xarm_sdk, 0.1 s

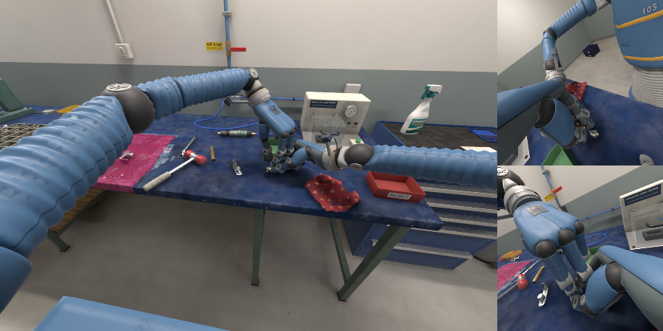R 732 -5 37, -7 78 -62, 100 8 0, 8, tips 27 50 198, 29 97 200, 11 72 101, -18 68 90. L 732 6 81, 1 -2 -100, 46 89 -2, 2, tips 26 -58 197, 42 -88 200, 10 -84 198, -19 -69 90. Camera 109 12 491, 79 13 -59, 16 -99 0
right.set_servo_cartesian([732.4, -5.0, 37.0, -179.7, -52.0, 94.6])
right.set_gripper_position(44)
right.move_thumb(26.8, 50.3, 198.1)
right.move_index(29.0, 96.6, 199.8)
right.move_middle(11.1, 71.6, 101.1)
right.move_ring(-18.5, 68.4, 90.3)
left.set_servo_cartesian([732.2, 6.5, 81.2, -179.1, 1.0, 152.9])
left.set_gripper_position(11)
left.move_thumb(25.8, -58.4, 197.2)
left.move_index(42.2, -88.0, 199.9)
left.move_middle(9.9, -84.5, 198.4)
left.move_ring(-19.3, -68.9, 90.0)

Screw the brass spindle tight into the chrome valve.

right.set_servo_cartesian([732.1, -4.5, 35.5, -179.8, -51.9, 94.8])
right.set_gripper_position(0)
right.move_thumb(27.1, 68.3, 193.1)
right.move_index(32.3, 78.5, 194.0)
right.move_middle(11.1, 71.7, 101.1)
right.move_ring(-18.4, 67.6, 90.6)
left.set_servo_cartesian([728.9, 5.4, 80.7, -180.0, -0.4, 145.2])
left.set_gripper_position(0)
left.move_thumb(26.7, -69.9, 193.0)
left.move_index(39.7, -79.3, 196.9)
left.move_middle(10.5, -81.9, 197.1)
left.move_ring(-18.8, -68.4, 90.5)
